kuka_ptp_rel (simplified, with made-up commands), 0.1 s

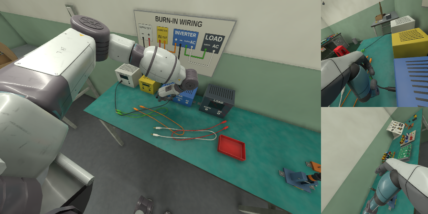R joints -7 9 70 144 71 -58 70, 361 -540 302, 87 45 -19, 43 -89 -13, 119, tips 21 -14 152, 30 130 154, 6 130 155. L joints 117 34 -116 102 -99 103 10, 666 229 74, 17 9 -98, 47 -88 0, 6, tips 24 -39 133, 27 -77 135, 9 -55 93. Torso joints 468. Base. Head 26 51. Camera 191 34 623, 57 28 -77, 44 -90 0

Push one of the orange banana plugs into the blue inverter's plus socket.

R: PTP_REL {A1 -0.02, A2 -0.05, A3 -0.03, A4 0.05, A5 -0.04, A6 0.00, A7 -0.02}
L: PTP_REL {A1 -0.11, A2 0.77, A3 0.19, A4 -0.40, A5 1.93, A6 0.14, A7 2.48}
L: GRIP(5.6)
